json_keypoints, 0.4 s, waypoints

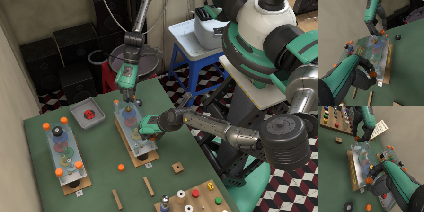R 427 -167 143, 0 1 -100, 66 75 1, 16, tips 14 31 124, 23 62 126, 6 61 125, -10 41 56, -22 42 51. L 427 38 143, 0 1 -100, -63 78 1, 15, tips 15 -32 124, 24 -63 125, 6 -61 125, -10 -42 57, -22 -41 51. Base. Camera 664 627 1085, -26 -58 -77, -91 41 0
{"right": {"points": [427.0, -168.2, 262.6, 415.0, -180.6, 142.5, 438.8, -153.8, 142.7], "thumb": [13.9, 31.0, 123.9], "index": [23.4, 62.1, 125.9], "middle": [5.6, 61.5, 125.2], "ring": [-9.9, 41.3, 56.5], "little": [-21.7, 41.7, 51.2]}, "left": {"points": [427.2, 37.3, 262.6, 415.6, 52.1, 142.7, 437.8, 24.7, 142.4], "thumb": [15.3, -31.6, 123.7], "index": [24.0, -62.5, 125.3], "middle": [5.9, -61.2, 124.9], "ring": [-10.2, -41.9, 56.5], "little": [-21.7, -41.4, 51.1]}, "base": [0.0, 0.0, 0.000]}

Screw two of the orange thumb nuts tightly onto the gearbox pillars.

{"right": {"points": [424.1, -166.8, 263.2, 415.0, -170.4, 143.2, 433.6, -161.5, 143.2], "thumb": [17.1, 40.3, 121.8], "index": [22.2, 55.0, 123.8], "middle": [5.5, 54.5, 122.6], "ring": [-10.1, 42.4, 56.1], "little": [-21.3, 41.7, 51.0]}, "left": {"points": [426.2, 37.0, 262.2, 422.5, 47.7, 142.3, 428.3, 28.6, 142.1], "thumb": [16.3, -47.6, 118.7], "index": [22.3, -52.6, 122.0], "middle": [5.9, -53.8, 122.6], "ring": [-9.5, -41.3, 57.1], "little": [-21.2, -41.1, 51.3]}, "base": [-0.9, 0.5, 0.001]}
